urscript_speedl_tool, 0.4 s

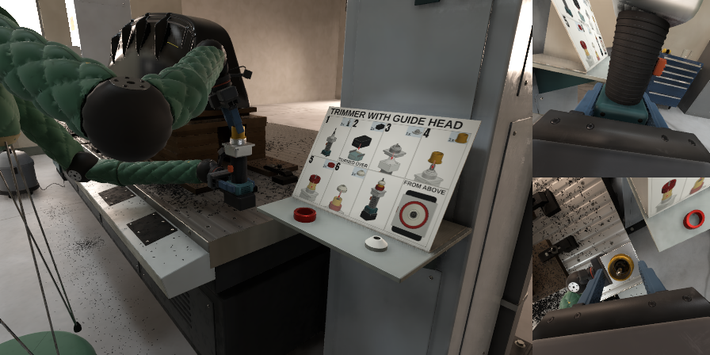R -91 153 983, 29 95 14, 43 0 -90, 58. L -76 336 976, 63 0 -77, -77 0 -63, 64. Base. Camera 461, 0 30 95, 100 0 0

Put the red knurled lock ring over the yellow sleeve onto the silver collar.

speedl(in_tool([-0.040, 0.053, -0.087, 0.05, -0.07, -0.18]), a=5) # right
rq_move(71) # right
speedl(in_tool([0.000, 0.000, 0.000, 0.00, 0.00, 0.00]), a=5) # left
rq_move(130) # left
set_base([0.000, 0.000, 0.000])
